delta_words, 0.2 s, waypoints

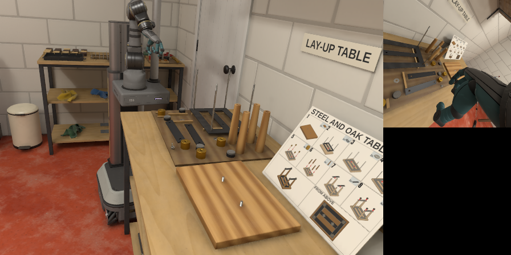R -144 245 1313, 0 100 0, 72 0 -69, 31, tips 13 9 91, 13 69 91, 5 37 63. Base. Camera 571, 4 40 92, 100 -9 0

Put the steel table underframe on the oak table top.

R left 1 near 1t500500500i500500500m500500500 B510540451
